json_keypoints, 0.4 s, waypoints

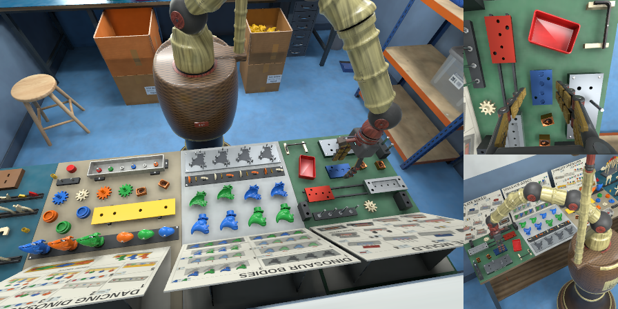R 481 534 51, 0 0 -100, -100 0 0, 70. Base. Camera 879 27 800, -56 9 -83, 14 99 2
{"arm": {"points": [481.6, 534.6, 170.7, 526.2, 534.2, 50.5, 436.1, 534.1, 50.9]}, "base": [0.0, 0.0, 0.000]}

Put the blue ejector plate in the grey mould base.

{"arm": {"points": [479.3, 540.0, 139.9, 523.4, 539.4, 19.6, 433.4, 538.9, 20.3]}, "base": [0.2, 0.2, 0.000]}
